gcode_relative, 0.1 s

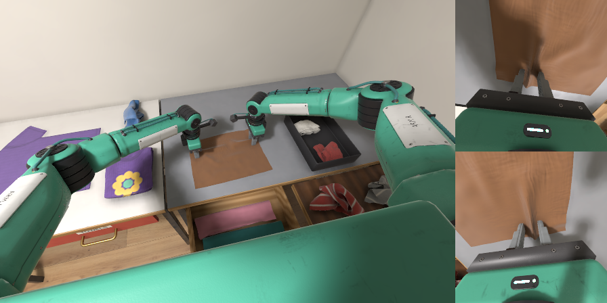R 658 -246 813, 0 0 -100, 100 5 0, 29. L 641 13 813, 0 0 -100, -100 -7 0, 28. Base. Head -12 54. Camera 127 -16 1507, 57 -12 -81, -21 -98 0

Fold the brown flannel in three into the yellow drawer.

T1 G91 G1 X0.0 Y0.0 Z0.0 A0.0 B0.0 C0.0 S24.6
T2 G91 G1 X-0.1 Y-0.3 Z0.0 A0.1 B-0.2 C0.0 S24.4
